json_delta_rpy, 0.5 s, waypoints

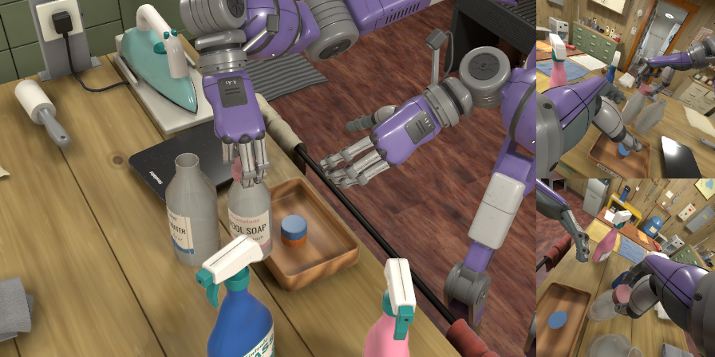R 590 -309 237, 0 -1 -100, 63 77 -1, 34, tips 16 22 124, 24 71 125, 6 72 125, -10 43 56. L 471 -225 232, 14 -81 -57, -98 -17 0, 87, tips 15 4 125, 21 -98 125, 4 -98 125, -12 -99 122. Camera 1203 179 917, -60 -44 -67, -58 81 -2

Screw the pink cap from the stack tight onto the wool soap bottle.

{"right": {"position": {"x": -74.1, "y": -13.3, "z": 2.0}, "rotation": {"roll": 0.7, "pitch": 0.1, "yaw": 53.5}, "grip": 0.20, "thumb": {"thumb_x": 4.5, "thumb_y": 39.5, "thumb_z": -16.1}, "index": {"index_x": -2.8, "index_y": -20.5, "index_z": -6.7}, "middle": {"middle_x": -0.6, "middle_y": -19.8, "middle_z": -7.9}, "ring": {"ring_x": 0.0, "ring_y": -0.9, "ring_z": -0.1}}, "left": {"position": {"x": 1.9, "y": -11.7, "z": -8.2}, "grip": 0.92, "thumb": {"thumb_x": 0.1, "thumb_y": 0.2, "thumb_z": 0.0}, "index": {"index_x": 0.0, "index_y": 0.0, "index_z": -0.4}, "middle": {"middle_x": 0.0, "middle_y": -0.4, "middle_z": 0.0}, "ring": {"ring_x": 0.0, "ring_y": -0.5, "ring_z": 0.0}}}
